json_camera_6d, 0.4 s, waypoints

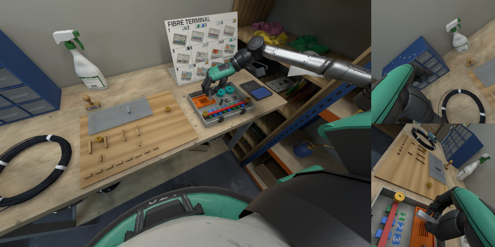R 109 -137 552, -20 56 80, -97 1 -24, 8, tips 15 35 124, 24 58 125, 6 58 125, -10 43 56, -22 41 51. L -463 -78 120, -1 57 82, 45 73 -50, 96, tips 15 12 123, 21 -106 124, 4 -106 125, -13 -107 122, -28 -104 102. Base. Head -18 52. Camera 1363, 2 -57 -82
{"right": {"position": [0.109, -0.137, 0.552], "rotation": [0.139, 0.827, -0.544, -0.971, 0.005, -0.239], "gripper": 0.008, "thumb": [0.015, 0.035, 0.124], "index": [0.024, 0.058, 0.125], "middle": [0.006, 0.058, 0.125], "ring": [-0.010, 0.043, 0.056], "little": [-0.022, 0.041, 0.051]}, "left": {"position": [-0.463, -0.078, 0.120], "rotation": [0.891, -0.368, 0.267, 0.454, 0.734, -0.505], "gripper": 0.096, "thumb": [0.015, 0.012, 0.123], "index": [0.021, -0.106, 0.124], "middle": [0.004, -0.106, 0.125], "ring": [-0.013, -0.107, 0.122], "little": [-0.028, -0.104, 0.102]}, "base": [0.000, 0.000, 0.000], "head": [-0.307, 0.906]}

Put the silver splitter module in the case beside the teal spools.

{"right": {"position": [0.143, -0.146, 0.559], "rotation": [-0.174, 0.822, -0.543, -0.961, -0.262, -0.088], "gripper": 0.000, "thumb": [0.016, 0.042, 0.122], "index": [0.023, 0.055, 0.124], "middle": [0.006, 0.055, 0.123], "ring": [-0.010, 0.043, 0.056], "little": [-0.022, 0.041, 0.052]}, "left": {"position": [-0.463, -0.078, 0.120], "rotation": [0.891, -0.367, 0.268, 0.454, 0.734, -0.504], "gripper": 0.096, "thumb": [0.015, 0.012, 0.123], "index": [0.021, -0.106, 0.124], "middle": [0.004, -0.106, 0.125], "ring": [-0.013, -0.107, 0.122], "little": [-0.028, -0.104, 0.102]}, "base": [0.000, 0.000, 0.000], "head": [-0.307, 0.906]}
